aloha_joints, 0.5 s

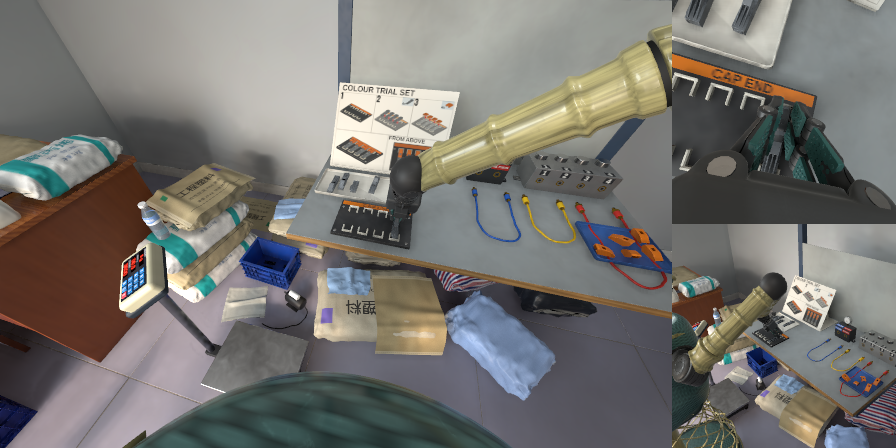R joints 132 19 41 121 76 47 104, 713 -35 47, 50 -1 -86, -3 -100 -1, 14. Torso joints 514. Head 13 45. Camera 130 18 545, 69 16 -70, 23 -97 0
[2.313, 0.337, 0.721, 2.105, 1.323, 0.817, 1.810, 0.13, 0.514, 0.232, 0.778]

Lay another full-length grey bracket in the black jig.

[2.312, 0.338, 0.720, 2.105, 1.322, 0.816, 1.810, 0.23, 0.514, 0.231, 0.778]
